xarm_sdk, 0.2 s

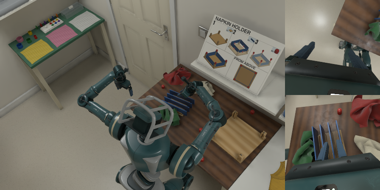R 539 105 874, -1 62 -79, 100 2 0, 26. L 310 420 959, 0 1 -100, 0 -100 -1, 110. Base. Camera -430 -529 2369, 43 45 -78, 59 -80 -14
right.set_servo_cartesian([538.8, 105.4, 874.5, 179.8, -38.0, 91.6])
right.set_gripper_position(199)
left.set_servo_cartesian([310.2, 420.5, 958.7, -179.7, 0.1, 0.0])
left.set_gripper_position(850)
base.move(0.0, 0.0, 0.0)

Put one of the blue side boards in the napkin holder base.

right.set_servo_cartesian([560.2, 112.4, 860.5, 179.6, -38.0, 91.5])
